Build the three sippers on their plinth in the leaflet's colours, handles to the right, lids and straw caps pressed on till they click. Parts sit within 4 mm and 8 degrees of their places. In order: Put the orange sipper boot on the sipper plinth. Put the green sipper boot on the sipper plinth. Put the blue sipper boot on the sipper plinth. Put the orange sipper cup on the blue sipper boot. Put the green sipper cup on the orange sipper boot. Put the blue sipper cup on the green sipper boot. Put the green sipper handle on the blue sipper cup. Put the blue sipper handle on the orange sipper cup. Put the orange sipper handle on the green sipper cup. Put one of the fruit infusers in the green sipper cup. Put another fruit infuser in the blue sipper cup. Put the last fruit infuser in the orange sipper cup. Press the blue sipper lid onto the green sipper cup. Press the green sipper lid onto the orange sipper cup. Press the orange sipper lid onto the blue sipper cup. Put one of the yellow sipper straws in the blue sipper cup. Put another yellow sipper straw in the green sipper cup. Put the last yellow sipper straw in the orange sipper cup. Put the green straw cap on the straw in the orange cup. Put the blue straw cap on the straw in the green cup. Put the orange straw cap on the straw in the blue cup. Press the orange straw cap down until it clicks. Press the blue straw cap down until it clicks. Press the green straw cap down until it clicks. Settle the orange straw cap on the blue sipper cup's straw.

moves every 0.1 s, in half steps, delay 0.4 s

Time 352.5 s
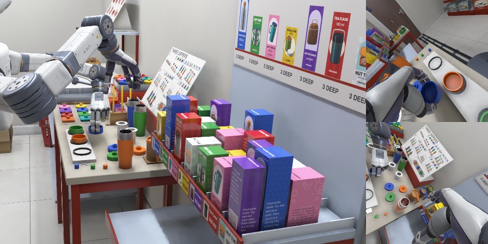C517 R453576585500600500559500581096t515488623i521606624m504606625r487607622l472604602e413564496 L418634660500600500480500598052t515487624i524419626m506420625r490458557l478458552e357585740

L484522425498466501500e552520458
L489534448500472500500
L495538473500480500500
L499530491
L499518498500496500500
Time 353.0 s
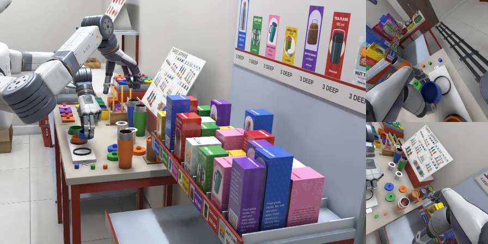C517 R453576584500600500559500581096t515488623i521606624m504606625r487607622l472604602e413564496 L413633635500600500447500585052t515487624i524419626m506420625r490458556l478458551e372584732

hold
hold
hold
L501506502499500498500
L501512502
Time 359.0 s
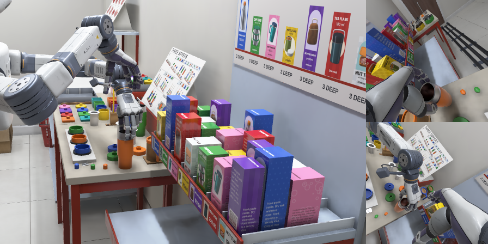C517 R453576585500600500559500581096t515488623i521606624m504606625r487607622l472604602e413565496 L455621608500600500452500588053t515487625i523419626m506419625r490460566l479461560e398579696

Lt500495499i500503499m500502499
Lt501483497i499507498m500508498r500500498l500500498
Lt502472494i499511498m499512497r500500497
Lt502471493i499514497m500514496l501500497
L497486502500498500500t502471493i498515497m500515496r500500497
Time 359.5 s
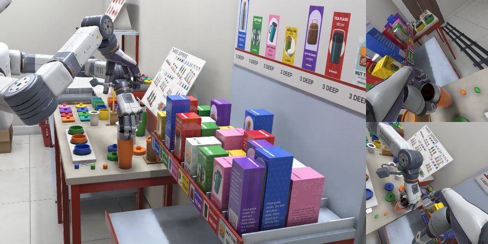C517 R453576585500600500559500581096t515488623i521606624m504606625r487607622l472604602e413565496 L456621608500600500452500588047t515486625i524425626m507423626r490460566l479461560e398579697

L489462505500494500500i498516497r500500497l501500498
L470442516500490500500i498515497l500500498
L444440528500484500500t503470492r500500497l500500498e478456549
L423452539500482500500e467458565
L410468544501482502500r500499497l500499498e461462569
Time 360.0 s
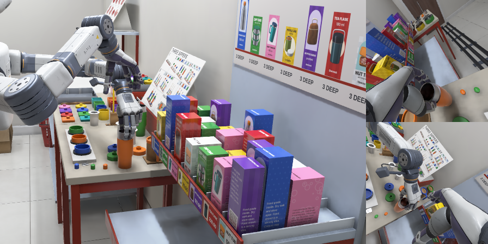C517 R453576585500600500559500581096t515488623i521606624m504606625r487607622l472604602e413565496 L455620608500600500451500587043t515483624i524425625m506424625r490460562l479460556e398579697

L405480548501482502500
L405482548501480502500
L406484546500480500500r500499498l500499498
L408484545501482502500
L416490543501484502500
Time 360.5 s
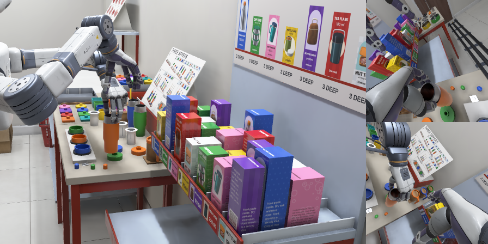C517 R453576585500600500559500581096t515488623i521606624m504606625r487607622l472604602e413565496 L437608617500600500439500579043t515483624i524425625m506424625r490459558l478459553e390569712

L428496535501486502500r499498499
L446508527501488502500
L467522516501492502500
L487524506
hold
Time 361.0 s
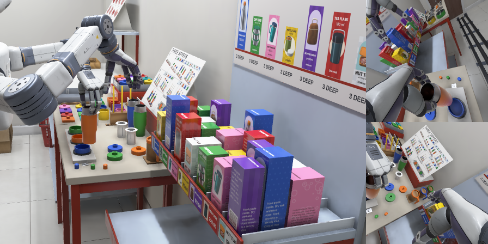C517 R453575585500600500559500581096t515488623i521606624m504606625r487607622l472604602e413565496 L416605627501600500428501569043t515483624i524425625m506424625r490458556l478458551e379566725

L500504500
L500500500
hold
hold
L500504500
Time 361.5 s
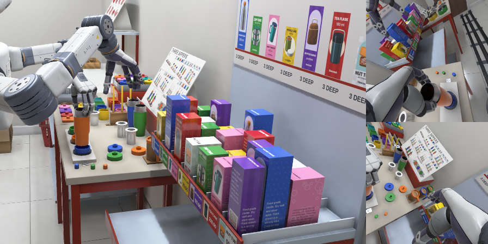C517 R453576585500600500559500581096t515488623i521606624m504606625r487607622l472604602e413565496 L412609629500600500425500566043t515483624i524425625m506424625r490457556l478458551e377567727

L500508500
L500510500
L500508500
L500510500
L500510500
L500510500
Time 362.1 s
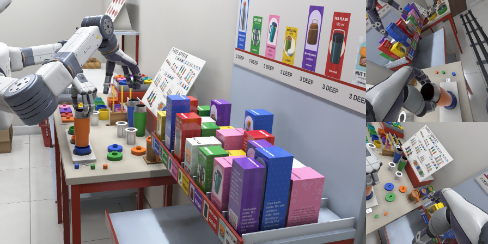C517 R453576585500600500559500581096t515488623i521606624m504606625r487607622l472604602e413565496 L412610629500600500425500566043t515483624i524425625m506424625r490457556l478458551e377568727

L500506500
L500504500
hold
hold
hold
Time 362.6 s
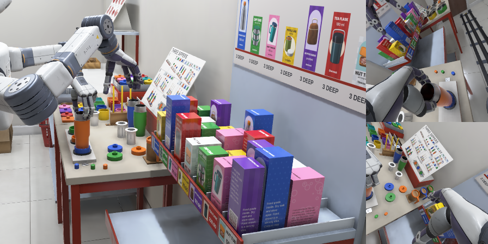C517 R453576585500600500559500581096t515488623i521606624m504606625r487607622l472604602e413565496 L412613629500600500425500566043t515483624i524425625m506424625r490457556l478458551e377570727

L498508501
L497516499499498498500
L499520498
L500516500
L500508500
hold
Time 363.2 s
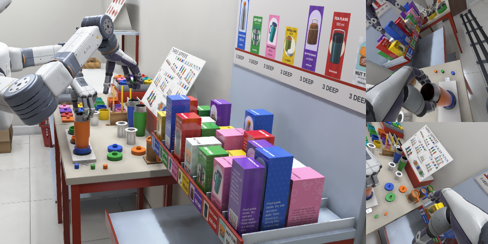C517 R453576585500600500559500581096t515488623i521606624m504606625r487607622l472604602e413565496 L412614629500600500425500566043t515483624i524425625m506424625r490457556l478458551e377571728

hold
L500500500t503477495i498511498m500511497
Lt501492499i499504499m500504499
Lt500501500i500499500m500499500
Lt499503500i500497500m500497500
Lt499504500i500495500m500495500
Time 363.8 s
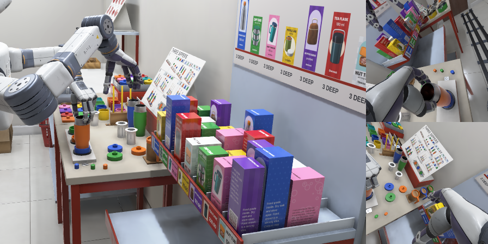C517 R453576585500600500559500581096t515488623i521606624m504606625r487607622l472604602e413565496 L412617629501600500425501566043t515483624i524425625m506424625r490457556l478458551e377572728

Lt499506500i500493500m500492500r500502504l500501504
Lt500504500i500495500m500496500r500501503l500501503
Lt500502500r500502507l501502506
L500496500t500499500r500501504l501501503e501490497
L500472500r500500504l500500503e498474501
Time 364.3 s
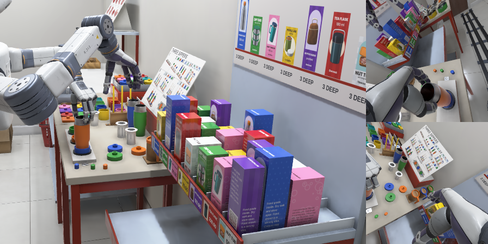C517 R453576585500600500559500581096t515488623i521606624m504606625r487607622l472604602e413565496 L412617629501600500425501566050t516486624i524422625m506421625r490457556l478458551e377573728

L503446505r500500502l500500502
L522444531r500500502
L544458560r500500502
L559480583l501500501
L564494592r500501501
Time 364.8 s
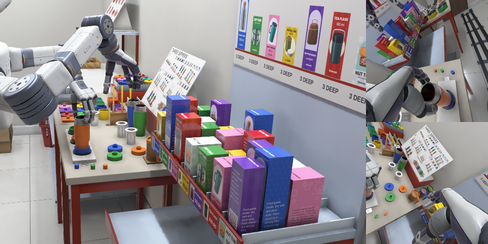C517 R453575585500600500559500581096t515488623i521606624m504606625r487607622l472604602e413565496 L412615630500600500425501566058t515489624i524417625m506417625r490459563l478460557e377570728

L565502594
L563504590
L563504590
L564502592e476508515
Re496494498 L565504594e485504510
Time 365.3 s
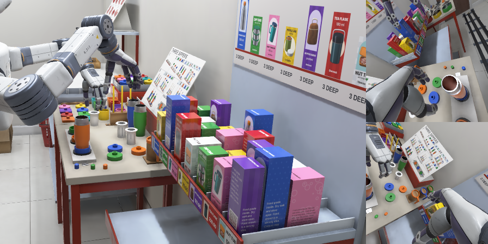C517 R453575585500600500559500581096t515488623i521606624m504606625r487607622l472604602e413565496 L423606646500600500425501566057t515489624i524417625m506417625r490459566l479461559e366569736

L566502591500500500500
L563504590
L566500591
L564504592
L564504587
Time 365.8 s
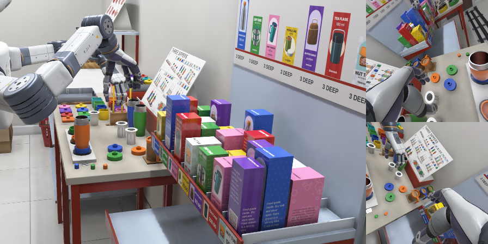C517 R453576585500600500559500581096t515488623i521606624m504606625r487607622l472604602e413564496 L439607668500600500425500566057t515489624i524417625m506417625r490460566l479461559e361572739

L557508580
L548514566e517504489
L529528543e510506494
L515534521
L504526507
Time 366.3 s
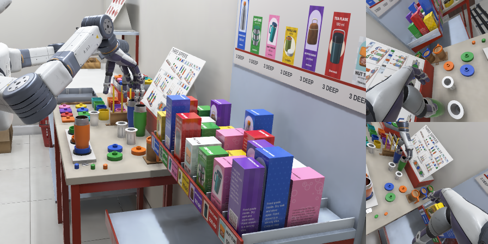C517 R453575585500600500559500581096t515488623i521606624m504606625r487607622l472604602e413564496 L453608688500600499425500566057t515489624i524417625m506417625r490460566l479461559e363574738

hold
hold
hold
L500510500
L498520501
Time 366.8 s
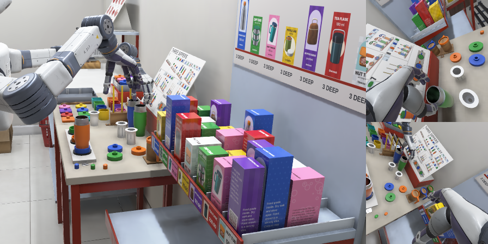C517 R453576585500600500559500581096t515488623i521606624m504606625r487607622l472604602e413564496 L460614698500600499425500566057t515489624i524417625m506417625r490460566l479461559e366577736

L498528501
L498528501
L500526500
L500524500
hold
L500506500
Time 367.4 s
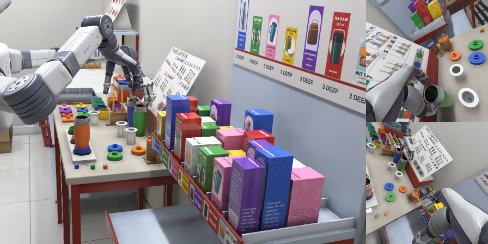C517 R453576585500600500559500581096t515488623i521606624m504606625r487607622l472604602e413564496 L460617698500600500425500566057t515489624i524417625m506417625r490460566l479461559e365578737

hold
L500500500
hold
Lt500495500i500505500m500505500
hold
Lt500495500i500505500m500505500
Lt500496500i500505500m500505500
Lt500501500i500505500m500505500
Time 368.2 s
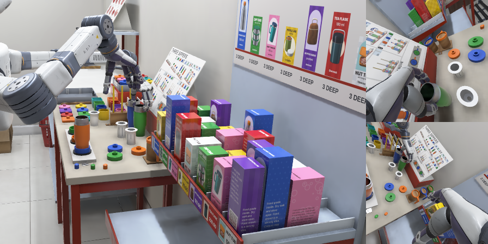C517 R453576585500600500559500581096t515488623i521606624m504606625r487607622l472604602e413564496 L460621698500600500425500566057t515489624i524417625m506417625r490460566l479461559e365580737

Lt499500500i500501500m500501500
Lt500488498i500504499m500504498r500500499l500500499
Lt502476495i499508498m500508497r500500497l500500497
Lt503470492i499513497m499513496
Lt502472493r500500497l501499497
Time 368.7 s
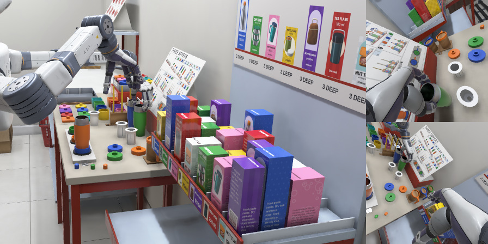C517 R453576585500600500559500581096t515488623i521606624m504606625r487607622l472604602e413564496 L460621698500600500425500566047t515486625i524425626m506424626r490460566l479461559e365580737

L500482500500502500500t502472493i498515497m500515496r500500497
L500452500500504500500l501499498
L502418499500508500500r500500497l500500498
Re499500498 L498396497500510500500e514452492
L485390488500512500500r500499497l500500498e507448496
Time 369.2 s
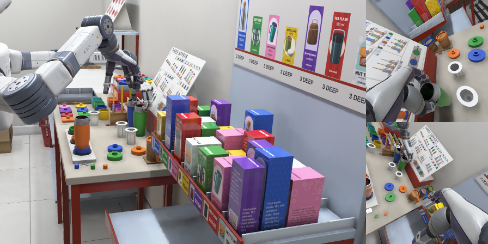C517 R453576585500600500559500581096t515488623i521606624m504606625r487607622l472604602e413564496 L460621698500600500425500566043t515482624i524424625m506424625r490460562l479460556e365580737

L466398476500512500500e497452502
Re504506502 L442424460500514500500
L422456447500512500500r500499499l500499499
L409490437501512502500
L405508434501512502500
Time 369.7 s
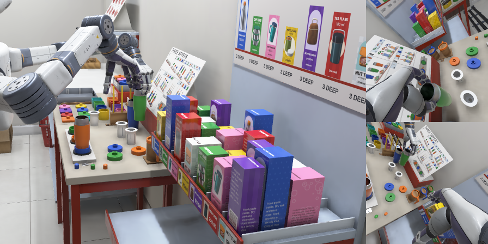C517 R453575585500600500559500581096t515488623i521606624m504606625r487607622l472604602e413564496 L458601696500600500430500571043t515482624i524425625m506424625r490460558l478460553e367572736

L405520434498512501500t503471493r500499499l500499499e455508523
L405524434498512501500e454504521
Re499500498 L405526434498512501500
L405526434498514501500
L408524435498514501500
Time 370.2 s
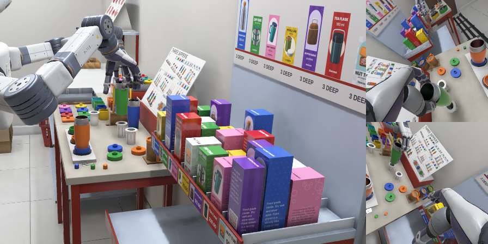C517 R453576585500600500559500581096t515488623i521606624m504606625r487607622l472604602e413565496 L439594683500600501438500578043t515482624i524425625m506424625r490458557l478459552e359569740

L408526435498512501500
L415524440500510500500
L427528451501510502500
L446532463501508502500
L470536479498506501500
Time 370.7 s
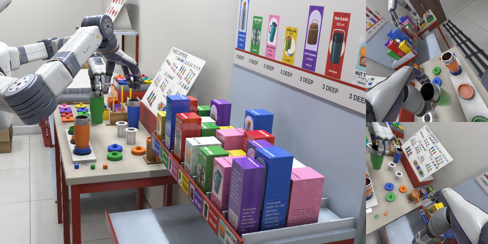C517 R453576585500600500559500581096t515488623i521606624m504606625r487607622l472604602e413565496 L416600667500600500446500584043t516482624i524425625m506424625r490458556l478458551e349570745

L486530490
hold
hold
hold
L501504502
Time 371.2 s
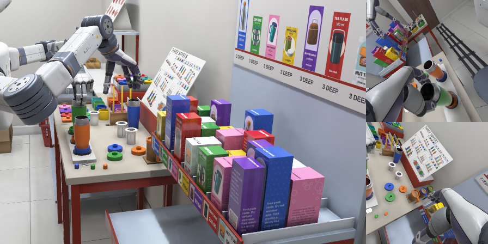C517 R453576584500600500559500581096t515488623i521606624m504606625r487607622l472604602e413565496 L402608658500600500452500588043t516482624i524425625m506424625r490458556l478458551e346573746

L501508502501500502500
L501510502
L500510500
L500510500
L498510501
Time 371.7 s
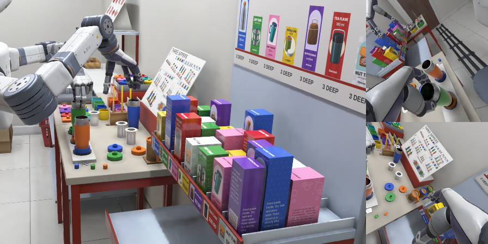C517 R453576585500600500559500581096t515488623i521606624m504606625r487607622l472604602e413565496 L402610657500600500452500588043t516482624i524425625m506424625r490458556l478458551e346574746

L500508500
L500508500
hold
hold
hold
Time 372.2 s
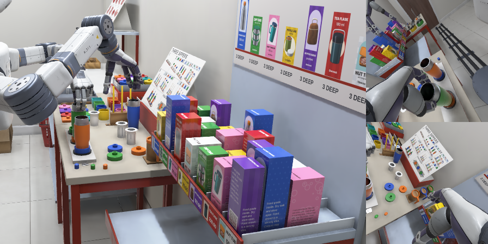C517 R453576585500600500559500581096t515488623i521606624m504606625r487607622l472604602e413565496 L402612658499600500452499588043t516482624i524425625m506424625r490458556l478458551e346575746

L500506500
L500514500
L499520498
L499516498
L500510500
hold
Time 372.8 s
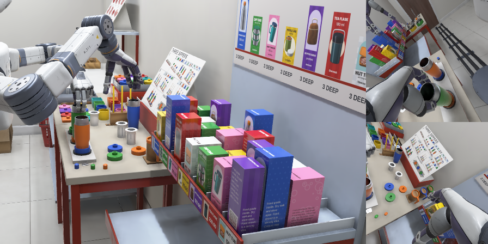C517 R453576585500600500559500581096t515488623i521606624m504606625r487607622l472604602e413565496 L402613658499600500452500588043t516482624i524425625m506424625r490458556l478458551e346576746

hold
hold
Lt501485497i499508499m500507498
Lt501500500i500501500m500501500
Lt500502500i500498500m500498500
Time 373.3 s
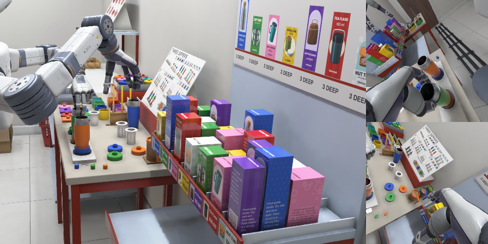C517 R453576585500600500559500581096t515488623i521606624m504606625r487607622l472604602e413565496 L402617658499600500452500588043t516482624i524425625m506424625r490458556l478458551e345577746

Lt500504500i500496500m500496500
Lt500507500i500492500m500492500r500501502l500501501
Lt499506500m500494500r500503503l501502505
Lt499502500i500497500m500498500r500501506l500501503
Lr500501504l501502505
L500484500r500500503l500500503
L501454502r500500502
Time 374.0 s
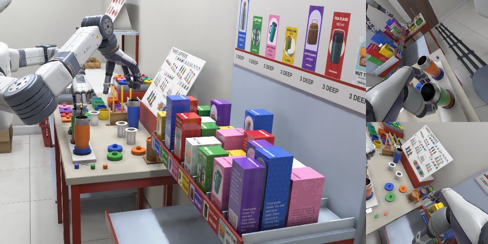C517 R453576585500600500559500581096t515488623i521606624m504606625r487607622l472604602e413565496 L402617658499600500452500588056t516489624i524418625m506418625r490459557l478458551e345577746

L514440519502496499500r500500502l500500502
L540450548501492497500r500500502
L560472578500488500500r500500502e479490508
L571490592498486501500r500500502l501500501e481498507
L573500594500484500500e489502505
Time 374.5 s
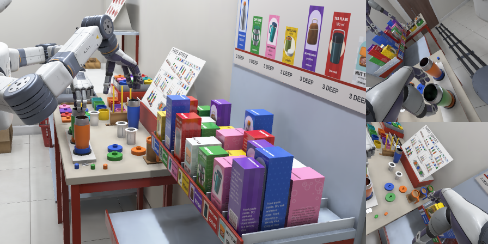C517 R453576585500600500559500581096t515488623i521606624m504606625r487607622l472604602e413565496 L403610659500600501451499587058t515490624i524417625m506417625r490460563l478460558e346575746

L574504593500484500500l500501501e495504503
L573504591500486500500
L574502593502486499500
L573504594502486499500
L574502596502484499500
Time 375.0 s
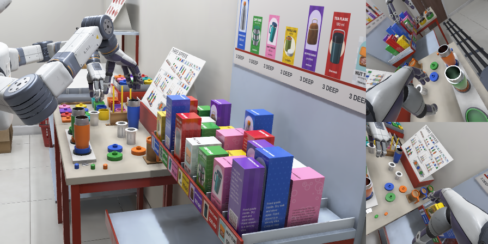C517 R453576585500600500559500581096t515488623i521606624m504606625r487607622l472604602e413565496 L419607679500600500442500581058t515490624i524417625m506417625r490460566l479461559e342574747

L574504593500486500500
L573502591502486499500e533498489
L570506586502486499500e535492488
L563508579502486499500
L547520560501490497500
